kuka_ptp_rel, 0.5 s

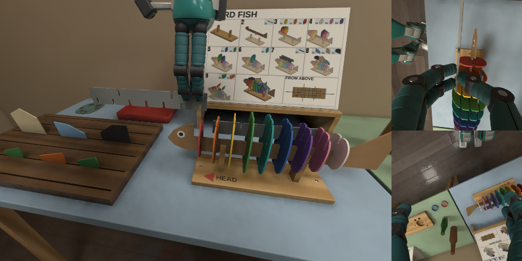R joints -18 147 61 98 -36 97 139, 316 -196 485, 0 0 -100, 0 100 0, 126, tips 0 -75 146, 12 74 147, -12 74 147. L joints 85 64 -70 110 -82 89 86, 408 189 197, -8 -2 -100, 92 37 -8, 0, tips 0 8 145, 12 -7 146, -12 -7 146. Torso joints 487. Base. Head 32 32. Camera 184 47 284, 72 44 -53, 52 -85 0

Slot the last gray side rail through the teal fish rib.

R: PTP_REL {A1 0.08, A2 -0.04, A3 0.02, A4 0.01, A5 -0.01, A6 0.04, A7 0.03}
L: PTP_REL {A1 6.80, A2 -20.75, A3 -2.53, A4 -20.44, A5 -0.43, A6 1.94, A7 1.21}
